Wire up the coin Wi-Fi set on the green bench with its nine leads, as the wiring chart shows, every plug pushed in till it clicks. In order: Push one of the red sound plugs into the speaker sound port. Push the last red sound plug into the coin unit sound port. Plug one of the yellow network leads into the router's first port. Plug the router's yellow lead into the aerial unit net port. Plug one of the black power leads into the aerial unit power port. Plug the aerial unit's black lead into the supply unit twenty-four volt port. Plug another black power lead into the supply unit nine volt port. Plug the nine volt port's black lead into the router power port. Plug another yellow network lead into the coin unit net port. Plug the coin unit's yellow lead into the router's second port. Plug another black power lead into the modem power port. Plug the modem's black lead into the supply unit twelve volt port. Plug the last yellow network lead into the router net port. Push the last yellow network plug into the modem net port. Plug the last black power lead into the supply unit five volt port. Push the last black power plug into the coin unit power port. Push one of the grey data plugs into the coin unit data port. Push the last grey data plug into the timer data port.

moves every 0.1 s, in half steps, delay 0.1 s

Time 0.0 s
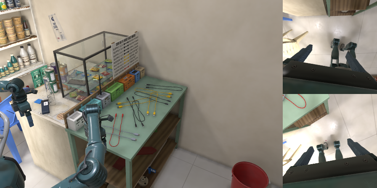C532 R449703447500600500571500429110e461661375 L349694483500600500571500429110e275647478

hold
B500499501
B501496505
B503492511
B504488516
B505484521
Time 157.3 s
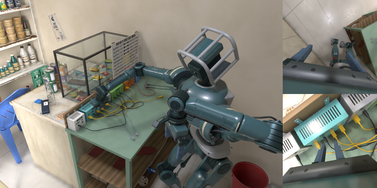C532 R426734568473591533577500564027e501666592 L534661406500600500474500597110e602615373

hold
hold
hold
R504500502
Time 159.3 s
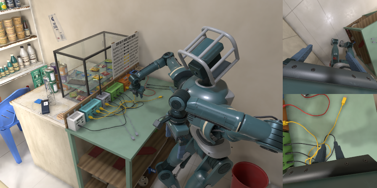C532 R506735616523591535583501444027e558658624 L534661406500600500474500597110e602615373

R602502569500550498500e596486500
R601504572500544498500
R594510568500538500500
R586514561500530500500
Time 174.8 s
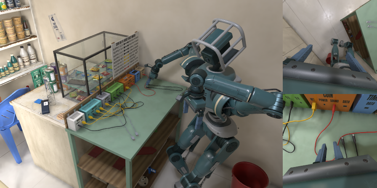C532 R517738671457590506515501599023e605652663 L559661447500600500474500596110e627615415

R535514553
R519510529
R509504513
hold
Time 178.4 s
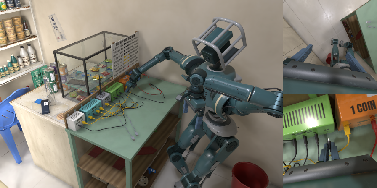C532 R472746649462590522549500587009e557662659 L559661447500600500474500596110e627614415

R491502507
hold
R500500502
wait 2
R500500502
R497502506
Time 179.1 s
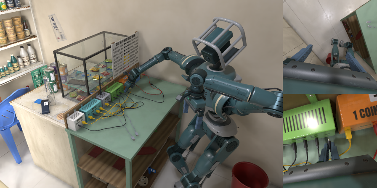C532 R470746650462590521549500587009e555663658 L559661447500600500474500596110e627614415

R493502509
R491500507
R490500505
R488500505
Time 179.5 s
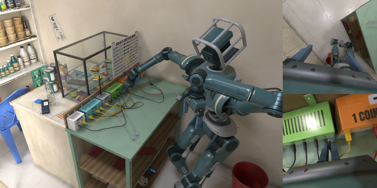C532 R468746652462590522549500587009e554663658 L559661447500600500474500596110e627614415

R488500505
R489498509502500502500
R487496509
R483496512502502504500
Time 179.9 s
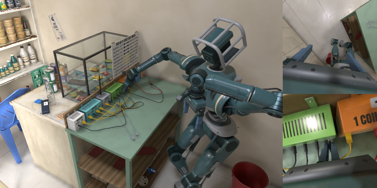C532 R467746652462590521549500587009e553663657 L560661447500600500474500596110e627614415

R481494514503502506500
R479494514
R479494514
R485494511503500506500
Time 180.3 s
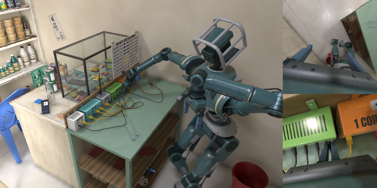C532 R466746653462590521549500587009e552664657 L560661447500600500474500596110e627614415

hold
hold
R493498507502500502500
R500500502500500500514
hold
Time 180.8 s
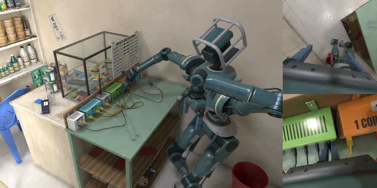C532 R466746653462590521549500587009e552664657 L560661447500600500474500596110e627614415

R500502500
hold
R504496500
R516474501
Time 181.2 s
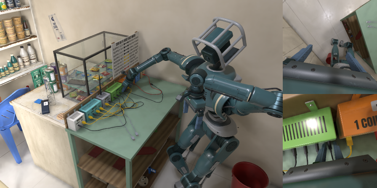C532 R466746653462590521549500587023e552664657 L559661447500600500474500596110e627614415

R532452503
R560448515500504500500
R585456533500510500500e591486532
R603472549500514500500e605486531
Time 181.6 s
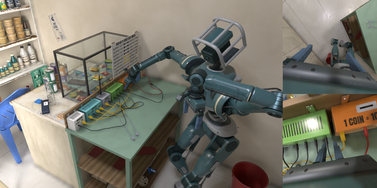C532 R473739655462590522550500587023e561661661 L559661447500600500474500596110e627614415

R612488561500518498500e610486523
R614496566498520498500
R610502569498522498500
R611502575500522498500
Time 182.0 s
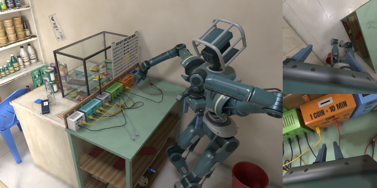C532 R499735668466590526562501578023e589656665 L559661447500600500474500596110e627614415

R609502575500522500500e595482490
R603506571500520500500e583484487
R592514566500516498500e567486484
R571522554500510498500e543492488
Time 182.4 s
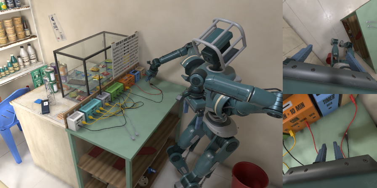C532 R520735682470590530572501569023e604653664 L560661447500600500474500596110e627614415

R552524540
R530514524500502500500
R513508509
R502502502
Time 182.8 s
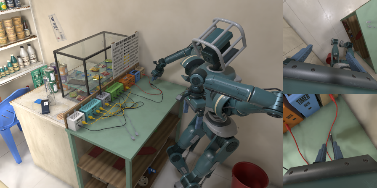C532 R532740691472591532575500566023e611652662 L559661447500600500474500596110e627614415

hold
hold
R504526502485498487496
R506552501472496474500
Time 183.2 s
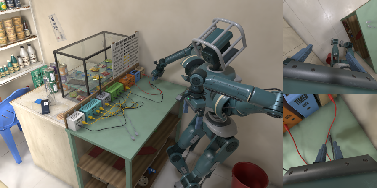C532 R533742691475593528575500566021e609652662 L560661447500600500474500596110e627614415

R502558500476496478500
R500550500489498489500e463522509
R502536500496500496500
R500526502
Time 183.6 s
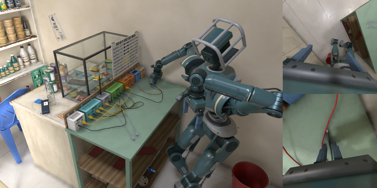C532 R533753692485597516574500567019e599655665 L559661447500600500474500596110e627614415

R491514511
R481504518
R478500522
R480500522
